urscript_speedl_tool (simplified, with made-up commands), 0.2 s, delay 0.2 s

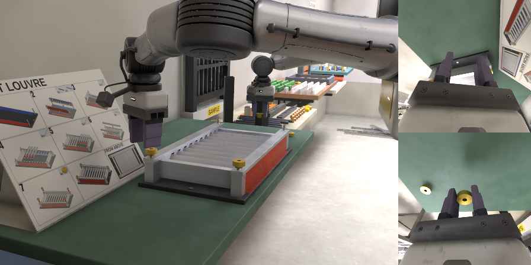R 224 286 1551, 0 100 1, -96 0 26, 27. L -109 220 887, 0 100 0, -62 0 79, 44. Base. Camera 365, 0 23 97, 100 -2 0

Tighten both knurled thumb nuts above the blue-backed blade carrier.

right: speedl(in_tool([0.109, 0.186, -0.054, 0.03, -0.02, -1.98]), a=5)
right: rq_move(204)
left: speedl(in_tool([-0.177, 0.094, 0.026, -0.01, -0.03, -1.42]), a=5)
left: rq_move(137)
set_base([0.000, 0.000, 0.00])
